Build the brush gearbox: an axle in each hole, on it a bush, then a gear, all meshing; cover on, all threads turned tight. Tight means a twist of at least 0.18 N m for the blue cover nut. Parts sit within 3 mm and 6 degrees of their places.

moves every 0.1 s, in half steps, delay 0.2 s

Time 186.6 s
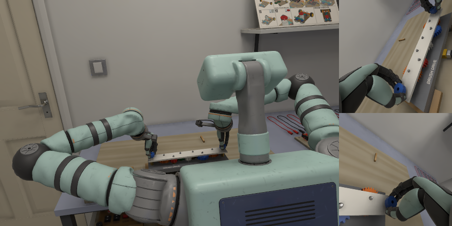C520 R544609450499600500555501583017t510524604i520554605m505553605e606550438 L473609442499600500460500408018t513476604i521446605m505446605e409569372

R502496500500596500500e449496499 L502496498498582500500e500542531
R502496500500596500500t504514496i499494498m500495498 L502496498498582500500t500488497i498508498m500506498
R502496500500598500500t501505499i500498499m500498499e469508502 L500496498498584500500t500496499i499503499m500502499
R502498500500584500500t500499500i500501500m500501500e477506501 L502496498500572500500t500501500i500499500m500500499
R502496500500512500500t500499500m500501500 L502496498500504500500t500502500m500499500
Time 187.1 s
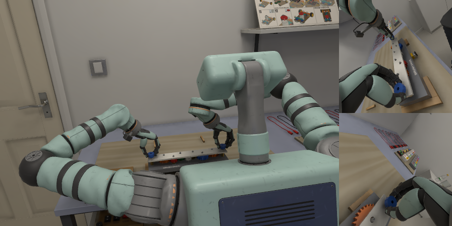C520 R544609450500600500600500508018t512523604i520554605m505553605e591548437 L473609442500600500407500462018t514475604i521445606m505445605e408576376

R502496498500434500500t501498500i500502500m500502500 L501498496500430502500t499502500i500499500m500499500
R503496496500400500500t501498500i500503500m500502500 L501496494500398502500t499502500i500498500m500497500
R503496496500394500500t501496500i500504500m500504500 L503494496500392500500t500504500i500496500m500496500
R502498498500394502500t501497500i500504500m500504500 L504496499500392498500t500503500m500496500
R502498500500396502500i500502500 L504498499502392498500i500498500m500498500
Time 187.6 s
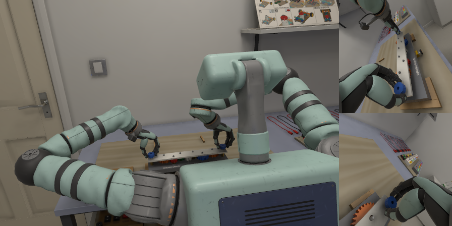C520 R544609450500600500593500536024t511520604i520558605m505557605e591543435 L473609442499600499425499433024t513478604i522442606m505442605e408573373

R502498500500396500500i500501500 L504498499502392500500i499499499
R502498498500396500500t501500500 L502496498500392500500
R502498498500396500500 L502494500500392500500t499501500
R502496498500400502500t501503500i500498500m500497500 L504494499502396502500t499498500i499503500m500502500
R504496499500422502500t500505500i500496500m500495500 L502494498501420504500t499496500i499504500m500505500
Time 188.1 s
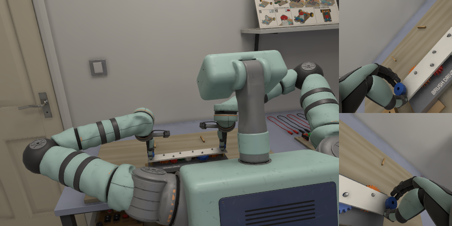C520 R544609450500600500519500598029t512518604i520560605m505560605e608540432 L473610442501600499518499402029t513481604i521439605m505439605e411569379

R504496499500448502500t500505500i500496500m500495500 L502496498500444502500
R500496498500460502500t500504500i500495500m500495500 L500498498500456502500t500501500i500504500m500505500
R498498498500460500500t500501500i500499500m500499500 L500498498500458502500i500504500
R500498498500460500500t501507498i499497499m500497498 L503498496498460500500i500504500e544424515
R502498498500460502500t501514496i499494498m500494497 L505498497498460500500t501493499i500501500m500502499e567372500
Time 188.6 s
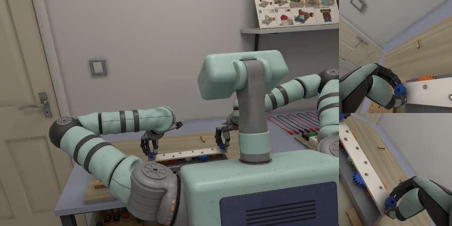C520 R544609450500600500459500591021t513522605i520556605m505555606e626545429 L473609442500600500573500431023t512480604i520444605m505445605e421561396

R502496498500460502500t501516495i499494498m500493497 L503496496500458500500t502486497i499503499m500506498e590356490
R502496498500458502500t500517494i499493498m500493497 L501494496500456500500t502481495i499506498m499509497e605370487
R502496498500458500500 L499494496500456500500m499510496e608398490
R500496500500464500500t499516495i499492498m499491497 L498494498500460500500t501484495i499508497m499511496e597430494
R500496500500510500500 L498494498500508500500t501483495m500511496e509490494
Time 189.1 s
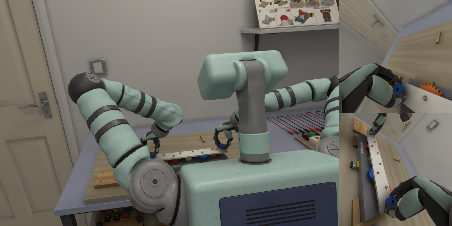C520 R545609450500600500426500568018t514525604i520555605m506555605e634550427 L474610442500600500594500465019t513476604i520446605m505445605e440531396

R500496498498568500500 L500496498500570500500i499508498e404558488
R496496497498600500500 L496496497500602498500t500483495e367588472
R496496499500608500500 L495494497502608498500
R500496500502608498500 L498494498502608500500
R502496498502608498500 L500496498502608500500t497482494
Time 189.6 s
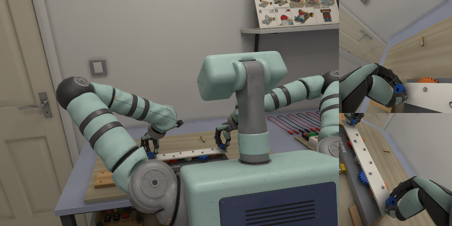C520 R544609450500600499461501592017t513524604i520554605m505555605e629547428 L473610442501600499571499429018t515476604i520447605m505446605e435533391

R502496498500608500500t500516495i499494498m500492497 L498496498502610500500
R502496498500606500500t500514496i499495499m500493498 L498494498502610500500
R502496498500604498500m500493497 L498496498500608500500
R502496498500602498500t500517494i499494498m500492496 L498496498500606500500t496483494
R502496498500600498500m500491496 L498494500502604498500
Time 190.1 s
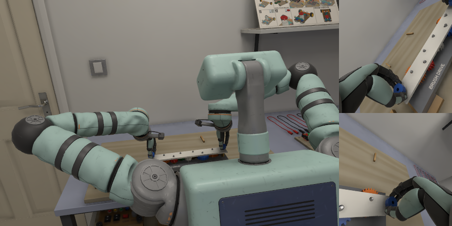C520 R544609450499600500558501582018t512524604i520554605m505555605e603539433 L474610442500600499477499403017t515476604i520447605m505446605e414551372

R503496496500600500500i499492498 L498494500502602498500t496484495i499507498
R505496497500600500500t501509498i500497499m500495499 L498494500502604498500t498492498i499503499m500505498e511502543
R504496499500602500500t501500500i500501500m499500500 L500494500500606498500t501500500i499500500m500501500
R502496498500548500500t501499500i500502500m500501500 L500494500500552498500t501501500i500499500m500499500
R502498498500462500500t501499500i500502500m500502500e500496498 L500496498502466500500t500502500i500499500
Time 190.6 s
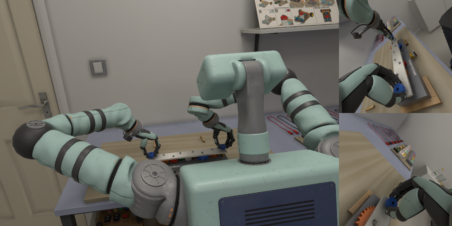C520 R544609450500600500600500498018t511523604i520554605m505555605e589544435 L473609442500600500406499465018t515476604i520445605m506444606e413554373

R503496495502410500500t501498500i500503500m500502500 L499496494502412502500t499502500i500498500m500498500
R503496495502398500500t500497500i500504500m500503500 L501494496500398500500t499503500i500498500m500497500
R502498498500398500500t499497500 L502496498500398500500t498504500i499496500m500496499
R502498500500398500500i500502500m500502500 L502498498500398500500e508482500
R502498500500398500500t500498500i500502500 L502498500500396500500t498502500m500498500
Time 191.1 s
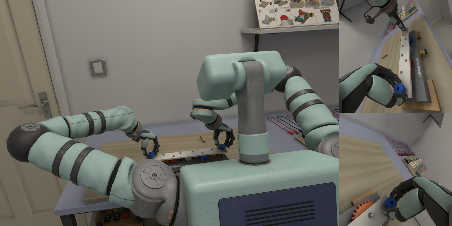C520 R544609450500600500589500546026t512520604i520558605m505559605e592541434 L473609441499600499433499426026t515479604i521442606m506441606e412554369

R502498498500398500500 L502494500502392500500
R502496498500398502500t501500500e589520496 L504494499502390500500m500501500
R502496498500396502500m501501500 L502496498502392502500
R504498499500394500500 L502496500500392502500e585432583
R502498498500396502500 L502496500500392502500
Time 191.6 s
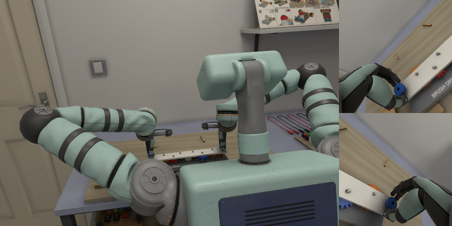C520 R544609450500600500511500599030t512518604i520560605m505560605e610540432 L473609442501600499526499403030t513482604i520439606m506439606e417546376

R502496498500396502500 L500496498499390504500
R502498498500396502500 L501498494497392504500e634422551
R502496500500416502500 L501496496500412502500e638420523
R502494502500458502500 L500492498502454502500
hold
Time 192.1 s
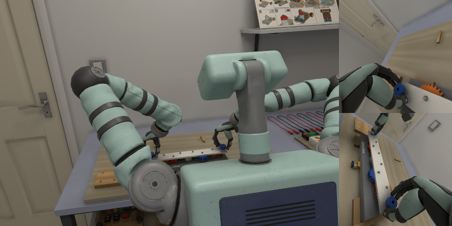C520 R544609450501600501423500564030t513518604i520561605m506561605e634550427 L473610442501600500595499469030t513482604i520439606m506439605e444527394

L496498497498498500500
R496498497
hold
Rt500505500i500496500m500495500 Lt499495500i500506500m500505500
R499500496 L501498496500502500500
